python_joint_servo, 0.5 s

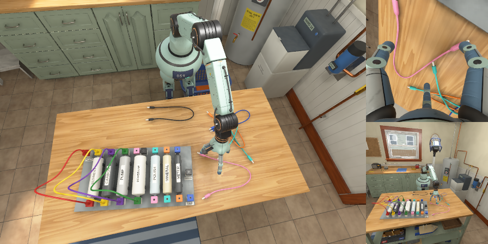R joints -5 50 67 -7 38 -162, 707 46 89, 33 -3 -94, -93 15 -33, 140, tips 0 -78 147, 67 39 147, -68 39 147. Torso joints 304. Base. Camera 884 -197 937, -42 12 -90, 19 98 4
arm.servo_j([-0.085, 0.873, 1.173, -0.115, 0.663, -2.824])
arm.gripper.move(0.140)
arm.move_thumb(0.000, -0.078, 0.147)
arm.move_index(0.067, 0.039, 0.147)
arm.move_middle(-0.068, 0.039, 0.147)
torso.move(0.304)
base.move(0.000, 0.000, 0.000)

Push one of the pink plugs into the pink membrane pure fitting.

arm.servo_j([-0.077, 0.865, 1.190, -0.105, 0.706, -2.337])
arm.gripper.move(0.101)
arm.move_thumb(0.000, -0.062, 0.147)
arm.move_index(0.048, 0.027, 0.147)
arm.move_middle(-0.048, 0.027, 0.147)
